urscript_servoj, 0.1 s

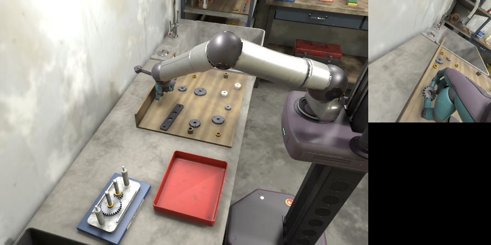R joints -15 70 -40 73 0 35 97, 658 -194 897, 17 -1 -99, -4 -100 0, 16, tips 17 24 107, 17 66 108, 7 44 67, -10 41 60, -21 40 54. Torso joints 771. Base. Camera 357 810 1697, 13 -72 -68, -98 -20 1
servoj([-0.2543, 1.2237, -0.7008, 1.2726, -0.0034, 0.6141, 1.6932])
rq_move(213)
set_thumb([0.017, 0.024, 0.107])
set_index([0.017, 0.066, 0.108])
set_middle([0.007, 0.044, 0.067])
set_ring([-0.010, 0.041, 0.060])
set_little([-0.021, 0.040, 0.054])
set_torso([0.771])
set_base([0.000, 0.000, 0.0000])

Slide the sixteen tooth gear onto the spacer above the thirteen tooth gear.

servoj([-0.2536, 1.2153, -0.7019, 1.2741, -0.0045, 0.6191, 1.6878])
rq_move(220)
set_thumb([0.016, 0.025, 0.106])
set_index([0.018, 0.063, 0.107])
set_middle([0.007, 0.044, 0.068])
set_ring([-0.010, 0.040, 0.061])
set_base([0.000, 0.000, 0.0001])
